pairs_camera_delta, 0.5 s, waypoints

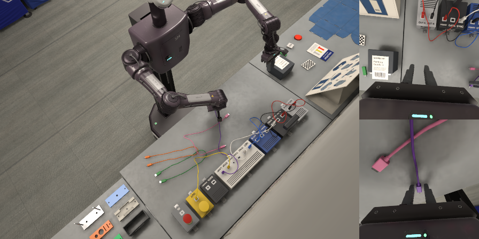R 226 -76 1621, 1 7 100, -97 22 -1, 25. L 543 -311 1483, 27 60 75, -74 63 -23, 26. Base. Camera 1438, -10 -46 -88

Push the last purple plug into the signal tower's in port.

R: position x=-1 y=-5 z=-9 rotation rx=-0.5 ry=+0.4 rz=-0.1 grip=-25 | L: position x=+0 y=+0 z=+0 | base forward=+0 left=+0 turn_left=+0.0
